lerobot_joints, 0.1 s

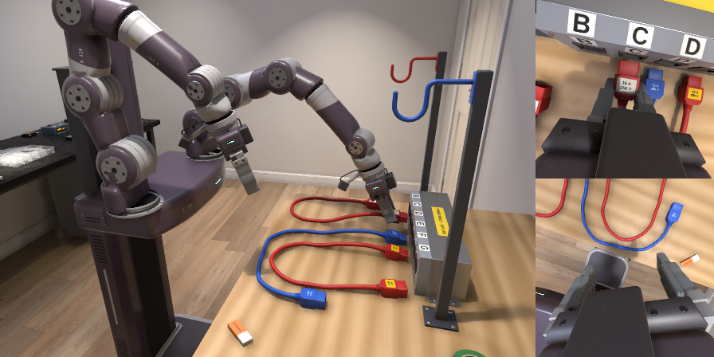R joints -7 -19 13 135 14 33 -34, 325 -130 235, 30 17 -94, 50 -87 1, 94. L joints -7 50 11 74 -10 20 16, 644 126 56, 43 0 -90, 1 -100 0, 33. Torso joints 633. Base. Camera 604 -839 540, -29 88 -37, 95 30 -3
{"right_j1.pos": -6.5, "right_j2.pos": -19.0, "right_j3.pos": 12.6, "right_j4.pos": 135.3, "right_j5.pos": 13.9, "right_j6.pos": 33.2, "right_j7.pos": -34.0, "right_grip.pos": 100, "left_j1.pos": -7.4, "left_j2.pos": 49.7, "left_j3.pos": 11.1, "left_j4.pos": 74.4, "left_j5.pos": -9.8, "left_j6.pos": 19.9, "left_j7.pos": 16.2, "left_grip.pos": 35, "t1.pos": 633.5, "forward.pos": 0.0, "left.pos": 0.0, "turn_left.pos": 0.0}

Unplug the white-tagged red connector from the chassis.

{"right_j1.pos": -6.5, "right_j2.pos": -19.0, "right_j3.pos": 12.6, "right_j4.pos": 135.2, "right_j5.pos": 13.9, "right_j6.pos": 33.2, "right_j7.pos": -34.0, "right_grip.pos": 100, "left_j1.pos": -6.2, "left_j2.pos": 51.3, "left_j3.pos": 12.0, "left_j4.pos": 74.3, "left_j5.pos": -9.4, "left_j6.pos": 17.5, "left_j7.pos": 14.9, "left_grip.pos": 0, "t1.pos": 633.4, "forward.pos": -0.2, "left.pos": 0.0, "turn_left.pos": 0.0}
